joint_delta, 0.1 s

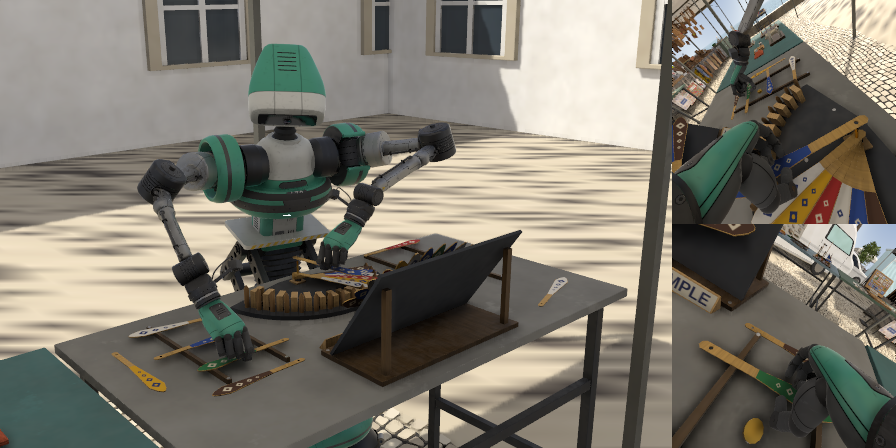R joints -67 132 43 58 148 -32 -30, 665 -388 9, -3 15 -99, 98 22 1, 17, tips 17 24 107, 17 70 108, 6 43 74, -10 40 66, -22 39 59. L joints 116 37 -113 115 101 -35 7, 418 -34 76, -13 -6 -99, -38 92 -1, 8, tips 18 -30 107, 18 -62 108, 6 -44 68, -10 -41 61, -22 -40 55. Torso joints 205. Base. Camera 2121 -895 757, -85 44 -28, 46 89 -1

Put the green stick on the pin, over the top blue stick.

R502505485499521507487501t500500500i500500500m500500500r500500500l501500499 L496500496500493505502497t500498498i500504499m500500500r500500500l500500500 B500500500
